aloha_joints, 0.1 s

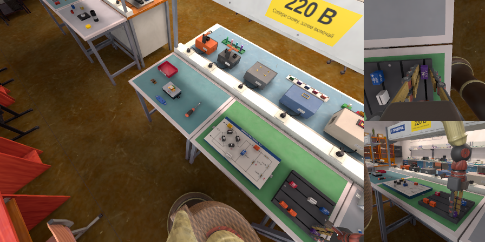R joints 32 39 38 80 1 23 49, 512 -304 49, -1 1 -100, -99 -14 1, 30. Torso joints 383. Base. Camera 15 239 1055, 26 38 -89, 82 -57 0
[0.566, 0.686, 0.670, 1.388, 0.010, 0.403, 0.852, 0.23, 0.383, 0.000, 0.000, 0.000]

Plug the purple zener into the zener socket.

[0.566, 0.686, 0.670, 1.387, 0.010, 0.404, 0.852, 0.00, 0.383, 0.000, 0.000, 0.000]
